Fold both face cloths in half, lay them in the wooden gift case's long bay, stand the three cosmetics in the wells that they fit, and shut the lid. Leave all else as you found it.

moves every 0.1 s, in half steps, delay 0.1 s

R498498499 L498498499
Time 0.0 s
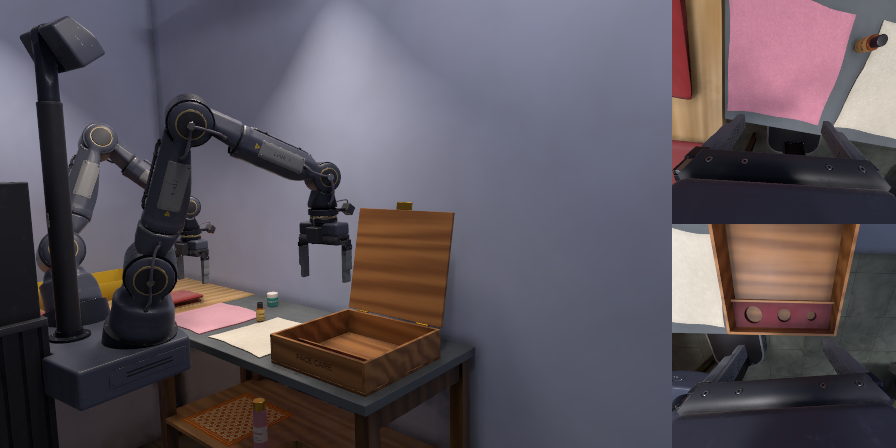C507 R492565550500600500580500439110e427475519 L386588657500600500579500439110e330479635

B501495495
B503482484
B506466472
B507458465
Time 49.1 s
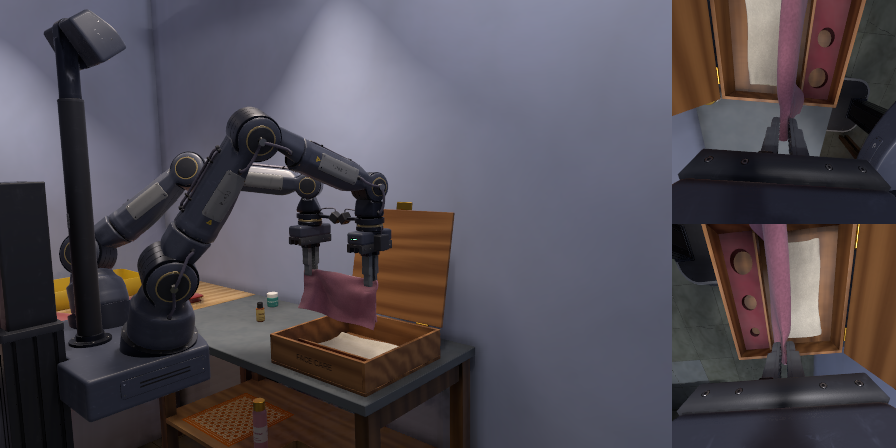C507 R521572556499600500569500573007e460484517 L484572591499600500431499428011e407505598

R525590487505500494500 L525594487505500494500
R512596501507500491500 L512600501506500492500
R515592517510500487500 L514596518511500489500
R524580528514500485500 L525584530514500485500
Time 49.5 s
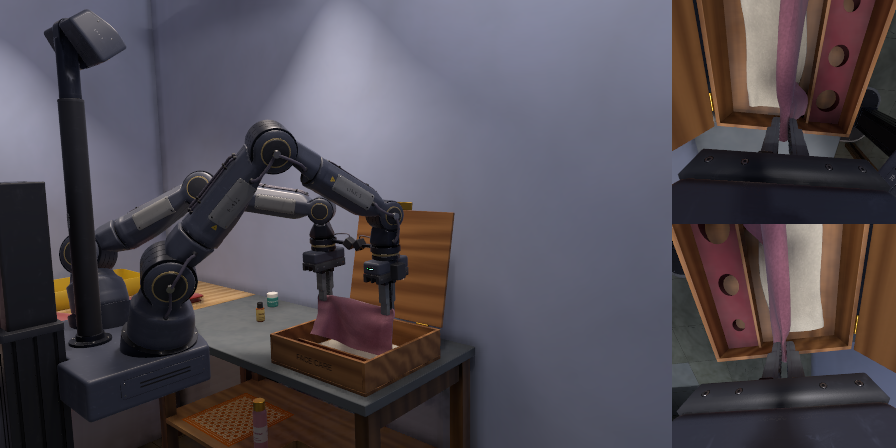C507 R528590552503600504569495572007e468490518 L492590587502600503431504428011e414515594

R537568541515500484500 L537574541515500484500
R543558549515500484500 L544562552517500485500
R546546551514500485500 L545550553515500487500
R545540550514500485500 L545544553514500485500
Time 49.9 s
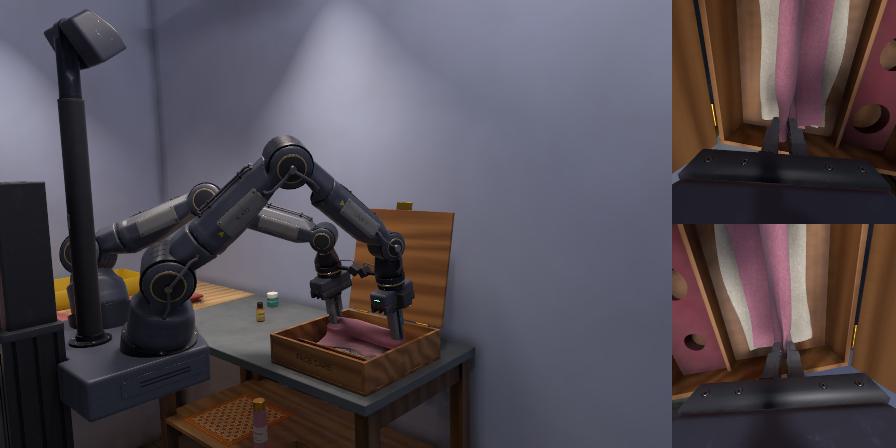C507 R536606560513598514568481571007e476498520 L499605595512598513432518429011e417523593

R535524540511500489500 L535528540511500489500
R522514527509500492500 L522518527509500492500
R510504513 L510508513
hold
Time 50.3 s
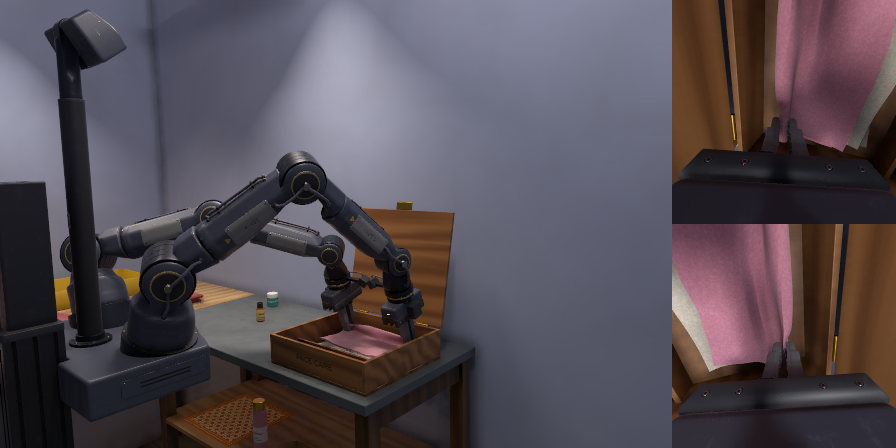C507 R544613568520596521566471569007e481506523 L507612603519596521434529431011e420533593

hold
hold
hold
L496500502
R496498502 L493500502
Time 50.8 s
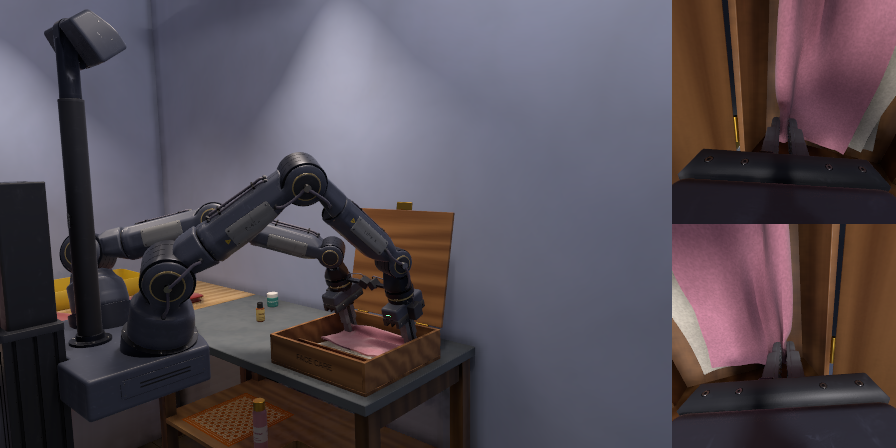C507 R544613569520595522566470569007e481506523 L508613604520596522434530431011e420534593

L492500504
hold
hold
hold
R497496500501500498518 L496498499501500498514
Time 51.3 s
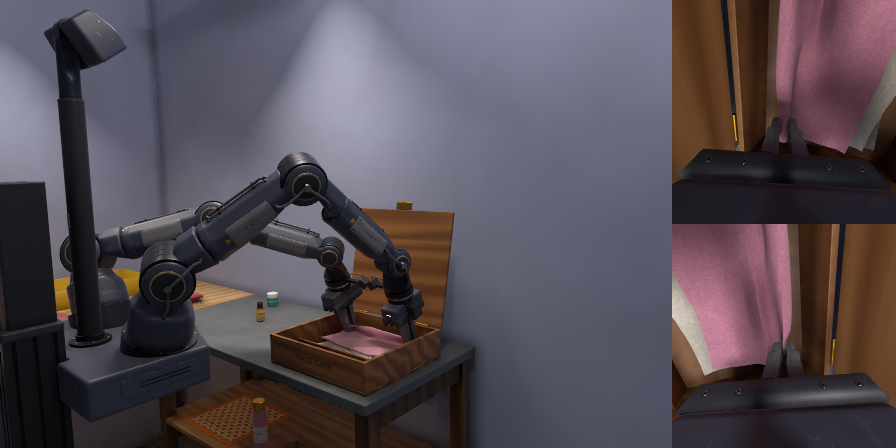C507 R544613569520595522566470569007e481506523 L507613604520596522434530431011e420533594

hold
hold
hold
hold
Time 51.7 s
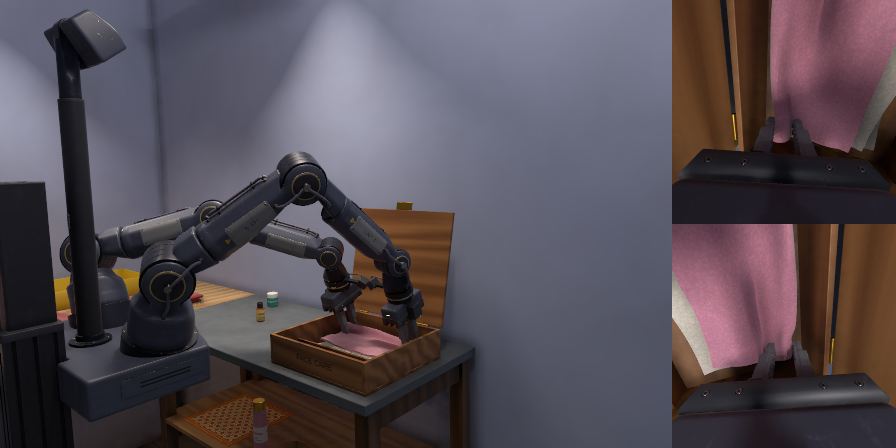C507 R544613569521595522566469569025e481506523 L507613604521595522434530431025e420532594

hold
R497496500 L497494500
R497484498 L497482500
R495464496 L495464496
R489438491497502500500 L490440490
R477418484495502504500 L479422481496498502500
